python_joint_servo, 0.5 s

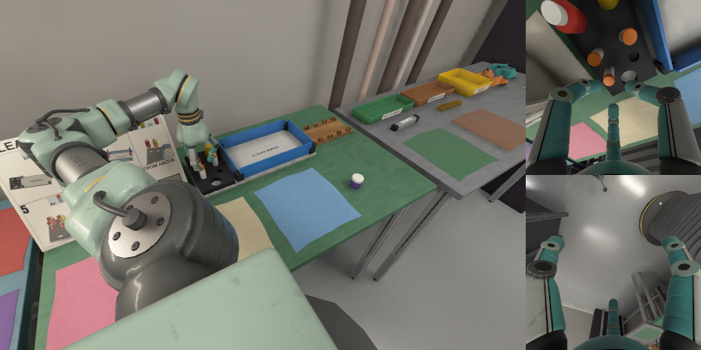R joints 107 7 70 109 24 125 -76, 265 -536 342, 0 0 -100, 0 100 0, 142, tips 0 -82 147, 71 41 147, -71 41 147. L joints 110 119 -107 99 -135 112 -56, 156 667 111, 1 -2 -100, 100 0 1, 40, tips 0 28 146, 25 -14 147, -24 -14 146. Torso joints 429. Base. Head 62 45. Camera 62 74 617, 33 62 -71, 88 -47 0
right.servo_j([1.861, 0.131, 1.223, 1.908, 0.425, 2.184, -1.321])
right.gripper.move(0.142)
right.move_thumb(0.000, -0.082, 0.147)
right.move_index(0.071, 0.041, 0.147)
right.move_middle(-0.071, 0.041, 0.147)
left.servo_j([1.912, 2.081, -1.864, 1.721, -2.350, 1.950, -0.970])
left.gripper.move(0.040)
left.move_thumb(0.000, 0.028, 0.146)
left.move_index(0.025, -0.014, 0.147)
left.move_middle(-0.024, -0.014, 0.146)
torso.move(0.429)
base.move(0.000, 0.000, 0.000)
head.move(1.081, 0.784)

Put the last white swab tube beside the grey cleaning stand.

right.servo_j([1.861, 0.131, 1.223, 1.911, 0.425, 2.183, -1.323])
left.servo_j([1.857, 2.265, -1.790, 2.049, -2.405, 2.026, -0.872])
left.gripper.move(0.042)
left.move_thumb(0.000, 0.029, 0.146)
left.move_index(0.026, -0.014, 0.147)
left.move_middle(-0.025, -0.014, 0.146)
